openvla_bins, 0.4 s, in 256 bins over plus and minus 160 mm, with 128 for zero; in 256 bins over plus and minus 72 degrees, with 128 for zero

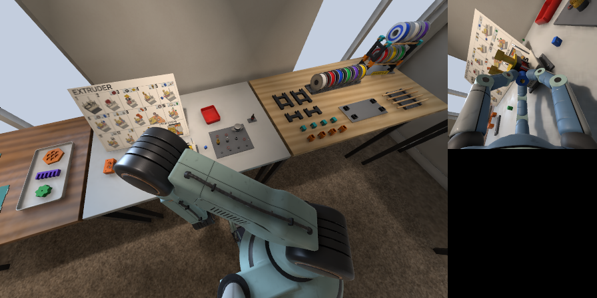R -151 48 679, -30 -79 53, 3 55 83, 18, tips 0 -17 146, 15 8 146, -15 9 146. Base. Head -17 61. Camera 1450, 0 -48 -88

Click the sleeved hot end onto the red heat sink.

129 129 127 128 128 128 5 128 130 127 127 127 126 130 127 126 128 128 128 128 128
